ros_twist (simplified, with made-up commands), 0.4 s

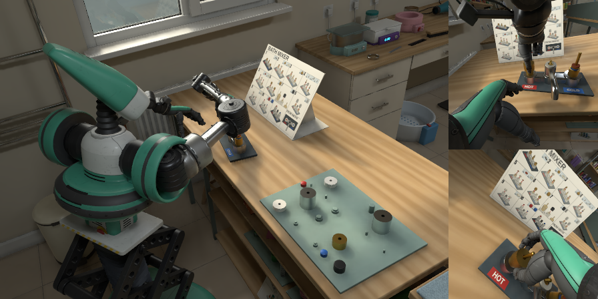R 656 -44 88, 0 1 -100, 85 -53 -1, 43, tips 14 18 124, 24 75 125, 6 76 125, -10 41 57, -22 41 51. L 529 54 73, -6 -46 -89, -97 23 -5, 96, tips 15 12 123, 21 -106 124, 4 -106 125, -13 -107 122, -28 -104 102. Base. Camera -527 -834 927, 67 47 -58, 51 -85 -10

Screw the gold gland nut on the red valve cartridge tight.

right_twist: {linear: {x: -0.003, y: 0.001, z: 0.001}, angular: {x: 0.02, y: -0.01, z: 1.94}}
right_gripper: {position: 0.043}
right_thumb: {thumb_x: 0.003, thumb_y: 0.000, thumb_z: 0.000}
right_index: {index_x: -0.003, index_y: -0.001, index_z: 0.000}
right_middle: {middle_x: 0.000, middle_y: 0.000, middle_z: 0.000}
right_ring: {ring_x: 0.000, ring_y: -0.003, ring_z: 0.015}
right_little: {little_x: -0.001, little_y: -0.003, little_z: 0.011}
left_twist: {linear: {x: 0.000, y: 0.000, z: 0.000}, angular: {x: 0.00, y: 0.00, z: 0.00}}
left_gripper: {position: 0.096}
left_thumb: {thumb_x: 0.000, thumb_y: 0.000, thumb_z: 0.000}
left_index: {index_x: 0.000, index_y: 0.000, index_z: 0.000}
left_middle: {middle_x: 0.000, middle_y: 0.000, middle_z: 0.000}
left_ring: {ring_x: 0.000, ring_y: 0.000, ring_z: 0.000}
left_little: {little_x: 0.000, little_y: 0.000, little_z: 0.000}
cmd_vel: {linear: {x: 0.000, y: 0.000}, angular: {z: 0.000}}
